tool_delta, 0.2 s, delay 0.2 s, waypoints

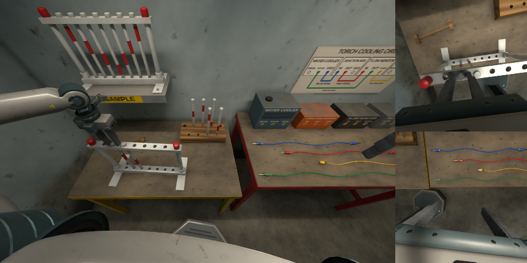R 584 345 195, 0 100 0, 99 0 -15, 128. L -404 513 366, 0 100 -1, 100 0 -5, 36. Base. Camera 826, 0 76 65, 100 0 0

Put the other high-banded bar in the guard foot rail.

R500500500500500500500 L514518465500501500500 B500500500
